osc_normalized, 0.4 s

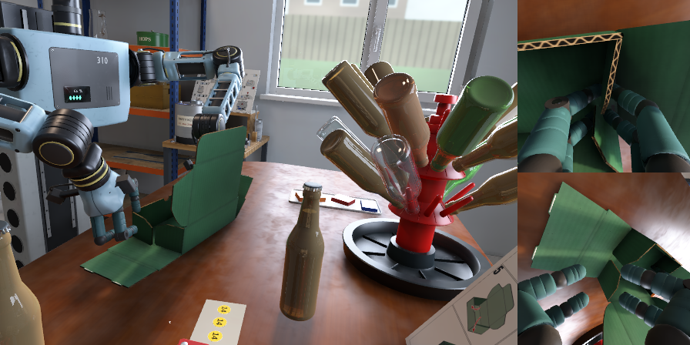R 435 -185 831, -1 53 -85, -53 72 45, 34, tips 19 -25 110, 19 25 109, -19 25 109, -19 -25 110. L 441 96 770, 9 -1 -100, 11 99 0, 0, tips 21 6 131, 19 -8 131, -19 -10 130, -19 6 131. Base. Camera 907 -622 1136, -41 87 -29, 89 44 7

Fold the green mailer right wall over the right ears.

[0.051, -0.174, -0.023, 0.029, 0.302, -0.743, 0.40, 0.000, 0.000, 0.000, 0.000, 0.000, 0.000, 0.000, 0.000, 0.000, 0.000, 0.000, 0.000, 0.000, 0.000, 0.000, 0.000, 0.000, 0.000, 0.99, 0.000, 0.000, 0.000, 0.000, 0.000, 0.000, 0.000, 0.000, 0.000, 0.000, 0.000, 0.000, 0.000, 0.000, 0.000]
